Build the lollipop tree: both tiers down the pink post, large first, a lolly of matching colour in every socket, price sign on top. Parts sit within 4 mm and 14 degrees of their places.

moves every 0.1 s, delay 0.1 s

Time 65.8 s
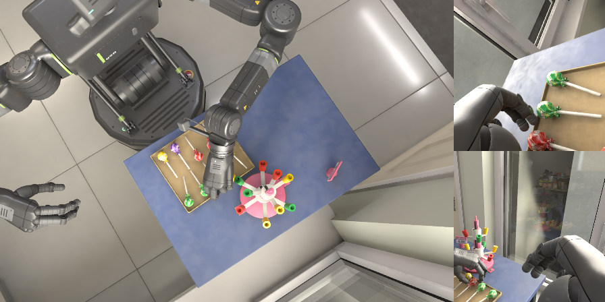C580 R411705259562574526569465436046t515516624i523577626m507578625r490540566l479539560e308725291 L491764273510598482524515596033t515477624i523429626m507429625r490459567l479461559e532727373

hold
Lt500495500i500506500m500505500
hold
Lt500495500i500506500m500505500
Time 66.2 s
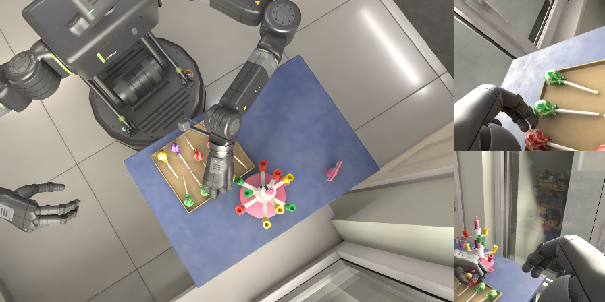C580 R411705259562574526569465436046t515516624i523577626m507578625r490540566l479539560e308725291 L491765273510598482524515596028t515475624i523432626m507432625r490459567l479461559e532727373

Lt500496500i500506500m500505500
Lt500501500i500507500m499500500
Lt500494499i500504499m500502499r500500499
Lt501486497i499505498m500505498r500500497l500500498
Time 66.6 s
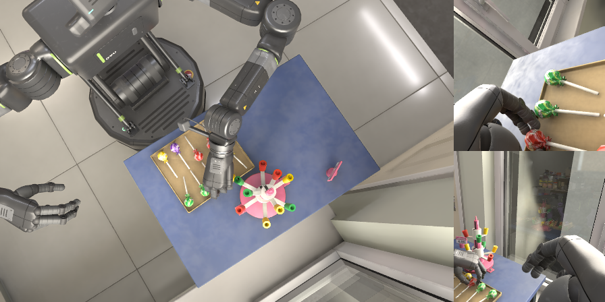C580 R411705259562574526569465436046t515516624i523577626m507578625r490540566l479539560e308725291 L491764273510598482524515596023t515474625i524437626m506434625r490459566l479461559e532727373

Lt502485496m500505498
Lt502488496i499505498r500500497l500500497
Lt501487497i499508498m500507498r500500497
Ll501499498
